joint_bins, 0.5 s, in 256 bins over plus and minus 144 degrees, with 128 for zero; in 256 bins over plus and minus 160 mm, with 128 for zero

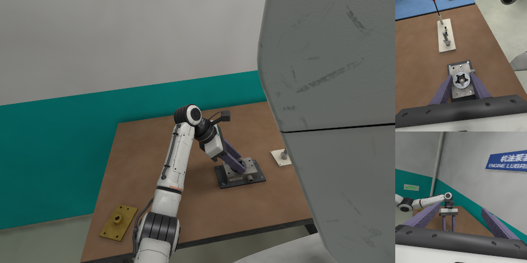R joints 21 36 34 135 -83 80 -16, 413 -224 344, 65 76 -7, 76 -64 14, 128. L joints 56 -6 -26 66 55 -102 123, 529 -80 61, -10 -58 -81, -99 17 0, 53. Torso joints 256. Base. Camera 76 136 586, 78 -15 -61, -24 -97 -8

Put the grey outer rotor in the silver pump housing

128 128 128 128 128 128 128 255 128 128 128 128 128 128 128 86 128 128 128 128
